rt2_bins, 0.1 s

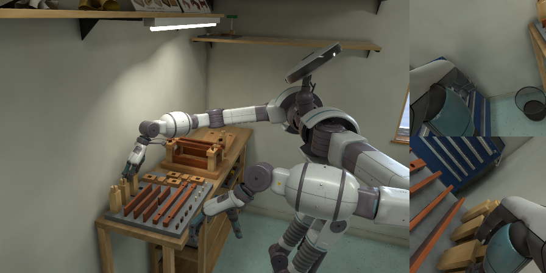R 871 -100 145, 28 -10 -96, 35 94 0, 33, tips 21 30 153, 30 83 155, 6 83 154. L 479 496 264, 0 0 -100, -100 0 0, 119, tips 22 14 152, 30 -130 154, 6 -130 154. Base. Camera 551 1304 920, -3 -93 -37, -100 2 2

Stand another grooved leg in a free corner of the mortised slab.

0 127 128 134 128 128 128 216 128 125 129 128 129 129 128 128 128 128 128 128 128 128 128 0 128 128 128 128 128 128 128 128 128 128 128 128
